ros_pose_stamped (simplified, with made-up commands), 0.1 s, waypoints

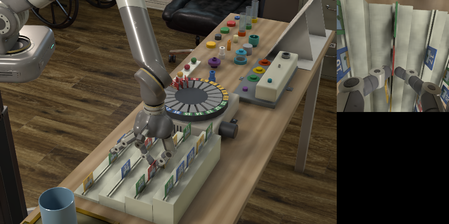R 548 -269 123, 0 0 -100, -93 37 0, 5, tips 0 -15 176, 30 125 156, 0 13 178, -30 124 157. Base. Camera 678 -1537 1104, -6 84 -54, 100 7 0
pose: {position: {x: 0.5479, y: -0.2694, z: 0.1229}, orientation: {x: -0.561, y: 0.828, z: 0.002, w: 0.001}}
gripper: {position: 0.0052}
thumb: {thumb_x: 0.0000, thumb_y: -0.0151, thumb_z: 0.1756}
index: {index_x: 0.0303, index_y: 0.1253, index_z: 0.1564}
middle: {middle_x: 0.0000, middle_y: 0.0134, middle_z: 0.1778}
ring: {ring_x: -0.0303, ring_y: 0.1240, ring_z: 0.1574}
base: {forward: 0.0000, left: 0.0000, turn_left: 0.000}

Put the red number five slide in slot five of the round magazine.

pose: {position: {x: 0.5481, y: -0.2695, z: 0.1232}, orientation: {x: -0.564, y: 0.825, z: 0.001, w: 0.001}}
gripper: {position: 0.0000}
thumb: {thumb_x: 0.0000, thumb_y: -0.0142, thumb_z: 0.1757}
index: {index_x: 0.0303, index_y: 0.1253, index_z: 0.1561}
middle: {middle_x: 0.0000, middle_y: 0.0106, middle_z: 0.1780}
ring: {ring_x: -0.0303, ring_y: 0.1237, ring_z: 0.1576}
base: {forward: -0.0001, left: 0.0000, turn_left: 0.000}
